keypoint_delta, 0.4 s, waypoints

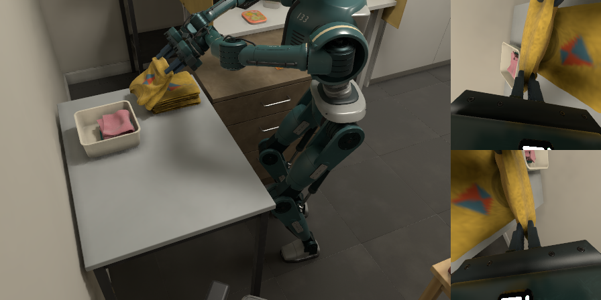R -262 830 1443, -76 57 -31, -52 -82 -23, 9. L -215 827 1329, -77 56 -30, 52 83 22, 9. Base. Camera 988, 0 68 73, 100 0 0

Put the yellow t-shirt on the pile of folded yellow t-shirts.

R541544516489484496496490499 L541544518489483494496489497 B500500500
